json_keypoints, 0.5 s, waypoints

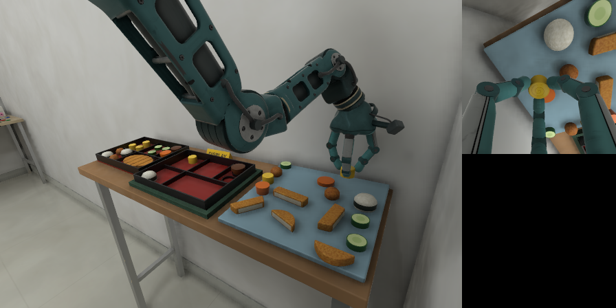R 552 -142 71, 0 0 -100, -60 80 0, 28, tips 0 -23 152, 19 11 152, -19 11 152. Base. Camera -25 -260 345, 71 60 -38, 61 -78 -9
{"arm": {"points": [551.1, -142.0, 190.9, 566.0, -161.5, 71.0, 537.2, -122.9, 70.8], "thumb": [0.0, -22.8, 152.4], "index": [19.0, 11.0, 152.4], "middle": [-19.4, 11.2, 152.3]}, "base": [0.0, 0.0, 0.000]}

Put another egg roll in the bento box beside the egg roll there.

{"arm": {"points": [531.1, -52.5, 215.6, 544.4, -59.7, 95.4, 518.5, -38.7, 95.9], "thumb": [0.0, -20.2, 151.1], "index": [15.2, 8.9, 151.1], "middle": [-15.7, 9.4, 150.9]}, "base": [-0.1, 0.0, 0.000]}
